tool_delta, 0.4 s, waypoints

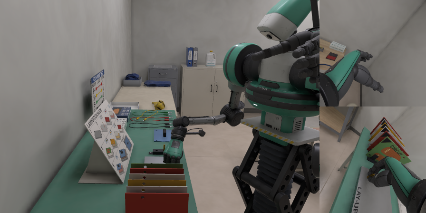R 73 581 1059, -11 99 -5, -22 -7 -97, 0, tips 15 39 124, 25 54 125, 6 54 125, -10 42 58, -22 41 52. L 206 38 484, -93 29 -24, -22 8 97, 96, tips 15 12 123, 21 -106 124, 4 -106 125, -13 -107 122, -28 -104 102. Base. Camera 623, 0 26 96, 100 -2 0

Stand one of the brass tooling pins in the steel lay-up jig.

R500500500500500500513t500491500i500510500m500510500r500499506l500499503 L500500500 B500500500
